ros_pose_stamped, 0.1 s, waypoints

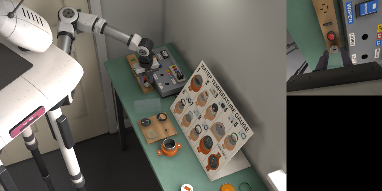R 669 -98 60, 0 0 -100, 87 -49 0, 36. Base. Camera -347 -982 1514, 49 44 -76, 64 -77 -3
pose: {position: {x: 0.6685, y: -0.0979, z: 0.0602}, orientation: {x: 0.863, y: 0.505, z: 0.000, w: 0.000}}
gripper: {position: 0.0356}
base: {forward: 0.0000, left: 0.0000, turn_left: 0.000}

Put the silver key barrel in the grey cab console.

pose: {position: {x: 0.6688, y: -0.0984, z: 0.0503}, orientation: {x: 0.861, y: 0.508, z: -0.002, w: -0.003}}
base: {forward: 0.0004, left: -0.0002, turn_left: 0.000}
